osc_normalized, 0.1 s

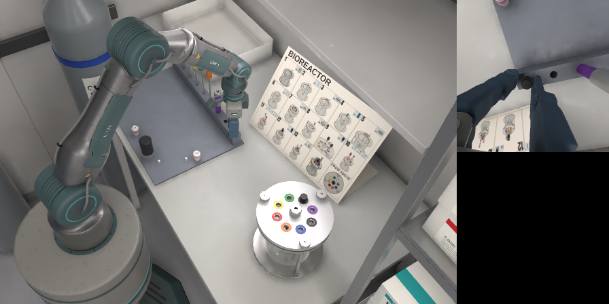R 574 -133 66, -1 0 -100, 82 57 -1, 28. Base. Camera -248 -668 1223, 50 34 -80, 56 -83 0

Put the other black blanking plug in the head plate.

[-0.003, 0.001, -0.001, 0.000, 0.000, 0.000, 0.81, 0.000, 0.000, 0.000]
